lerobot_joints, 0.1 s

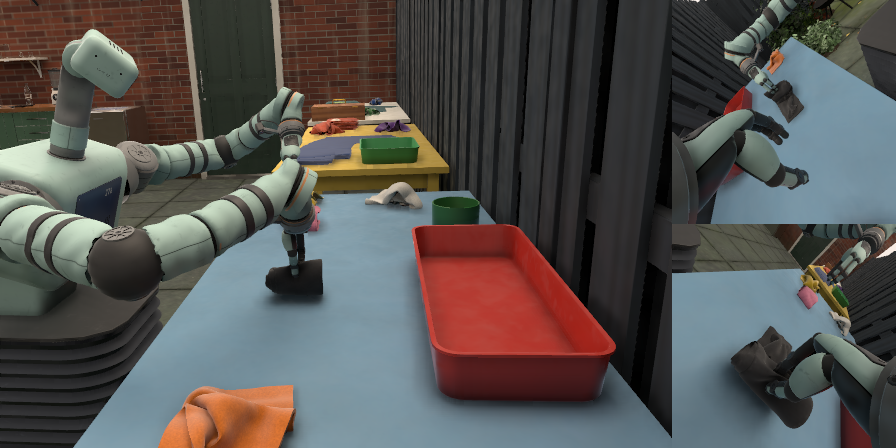R joints 90 56 -56 93 132 -83 -15, 559 -75 63, 0 0 -100, -4 100 0, 6, tips 13 24 105, 18 41 105, 4 43 106. L joints 68 78 -19 104 147 -105 0, 511 254 153, 0 0 -100, -21 98 0, 50, tips 13 -8 105, 18 -71 105, 3 -71 105. Torso joints 108. Base. Camera 700 -1008 425, -6 96 -29, 100 5 -4
{"right_j1.pos": 90.5, "right_j2.pos": 55.5, "right_j3.pos": -56.0, "right_j4.pos": 93.0, "right_j5.pos": 131.9, "right_j6.pos": -82.5, "right_j7.pos": -14.6, "right_grip.pos": 7, "right_thumb_x.pos": 12.6, "right_thumb_y.pos": 23.9, "right_thumb_z.pos": 105.3, "right_index_x.pos": 17.9, "right_index_y.pos": 41.5, "right_index_z.pos": 105.3, "right_middle_x.pos": 3.6, "right_middle_y.pos": 43.2, "right_middle_z.pos": 106.1, "left_j1.pos": 67.9, "left_j2.pos": 77.7, "left_j3.pos": -18.6, "left_j4.pos": 103.6, "left_j5.pos": 146.7, "left_j6.pos": -104.9, "left_j7.pos": 0.5, "left_grip.pos": 62, "left_thumb_x.pos": 12.6, "left_thumb_y.pos": -8.2, "left_thumb_z.pos": 104.7, "left_index_x.pos": 17.7, "left_index_y.pos": -70.5, "left_index_z.pos": 105.4, "left_middle_x.pos": 3.4, "left_middle_y.pos": -70.7, "left_middle_z.pos": 105.2, "t1.pos": 107.7, "forward.pos": 0.0, "left.pos": 0.0, "turn_left.pos": 0.0}

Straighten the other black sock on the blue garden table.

{"right_j1.pos": 97.6, "right_j2.pos": 52.0, "right_j3.pos": -61.2, "right_j4.pos": 90.9, "right_j5.pos": 131.9, "right_j6.pos": -89.1, "right_j7.pos": -8.2, "right_grip.pos": 0, "right_thumb_x.pos": 13.8, "right_thumb_y.pos": 40.0, "right_thumb_z.pos": 100.9, "right_index_x.pos": 16.9, "right_index_y.pos": 33.6, "right_index_z.pos": 102.3, "right_middle_x.pos": 3.9, "right_middle_y.pos": 38.2, "right_middle_z.pos": 103.7, "left_j1.pos": 67.8, "left_j2.pos": 77.7, "left_j3.pos": -18.5, "left_j4.pos": 103.6, "left_j5.pos": 146.7, "left_j6.pos": -104.9, "left_j7.pos": 0.4, "left_grip.pos": 62, "left_thumb_x.pos": 12.9, "left_thumb_y.pos": -8.2, "left_thumb_z.pos": 104.9, "left_index_x.pos": 17.7, "left_index_y.pos": -70.7, "left_index_z.pos": 105.4, "left_middle_x.pos": 3.5, "left_middle_y.pos": -70.3, "left_middle_z.pos": 105.2, "t1.pos": 107.7, "forward.pos": 0.0, "left.pos": 0.0, "turn_left.pos": 0.0}
